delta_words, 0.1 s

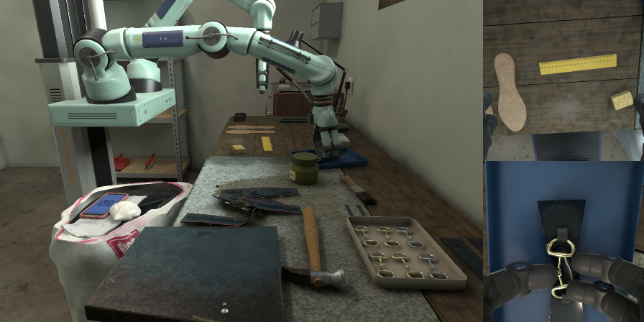R 275 339 1034, 9 100 0, 17 -1 -99, 11, tips 0 -18 158, 15 17 161, -15 14 159. L 82 129 1318, 0 100 0, -7 0 -100, 152, tips 0 92 177, 15 -91 178, -15 -91 178. Camera 357, 0 32 95, 100 1 0

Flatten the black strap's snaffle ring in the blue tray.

R down 2 near 1 tipaway 0 close 2t500501499i500499499m500500500 L right 0
